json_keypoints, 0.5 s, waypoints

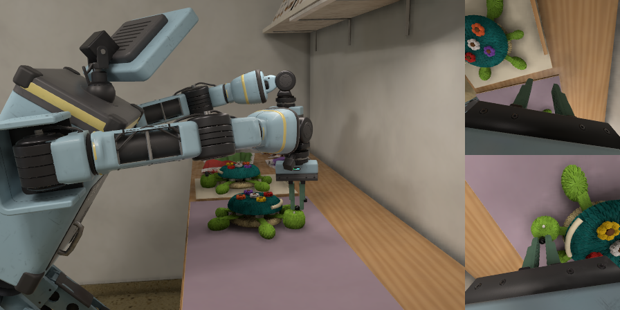R 638 16 72, 1 -1 -100, -98 22 -2, 13. L 677 353 192, 0 -1 -100, 89 -46 1, 39. Base. Camera 383 -1097 440, 7 98 -19, 100 -8 -3
{"right": {"points": [636.1, 17.5, 191.8, 653.9, 12.8, 72.1, 621.6, 19.9, 71.5]}, "left": {"points": [676.7, 354.7, 311.8, 703.0, 340.0, 191.9, 650.6, 367.0, 191.6]}, "base": [0.0, 0.0, 0.000]}

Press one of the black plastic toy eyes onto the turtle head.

{"right": {"points": [636.6, 17.7, 195.8, 647.5, 14.2, 75.9, 628.0, 18.5, 75.7]}, "left": {"points": [677.0, 354.2, 311.6, 702.9, 339.1, 191.7, 650.8, 366.5, 191.4]}, "base": [0.1, 0.0, 0.000]}
